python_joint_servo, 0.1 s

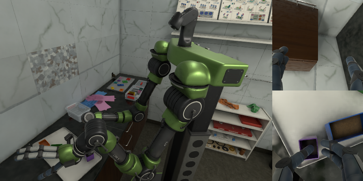R joints -21 17 89 38 -102 83, 540 18 54, 19 4 -98, 54 -84 7, 15, tips 0 -17 145, 12 15 146, -12 15 147. L joints 16 16 135 4 -109 6, 614 360 400, 96 26 -14, -11 -14 -98, 126, tips 0 75 145, 12 -74 147, -12 -74 147. Torso joints 688. Base. Camera 321 691 866, -9 -88 -46, -100 7 6
right.servo_j([-0.360, 0.293, 1.553, 0.664, -1.775, 1.457])
right.gripper.move(0.015)
right.move_thumb(0.000, -0.017, 0.145)
right.move_index(0.012, 0.015, 0.146)
right.move_middle(-0.012, 0.015, 0.147)
left.servo_j([0.271, 0.282, 2.359, 0.073, -1.908, 0.097])
left.gripper.move(0.126)
left.move_thumb(0.000, 0.075, 0.145)
left.move_index(0.012, -0.074, 0.147)
left.move_middle(-0.012, -0.074, 0.147)
torso.move(0.688)
base.move(0.000, 0.000, 0.000)

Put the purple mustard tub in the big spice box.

right.servo_j([-0.359, 0.293, 1.547, 0.663, -1.770, 1.452])
right.move_thumb(0.000, -0.015, 0.145)
right.move_index(0.012, 0.014, 0.146)
right.move_middle(-0.012, 0.013, 0.147)
left.servo_j([0.270, 0.282, 2.358, 0.073, -1.907, 0.098])
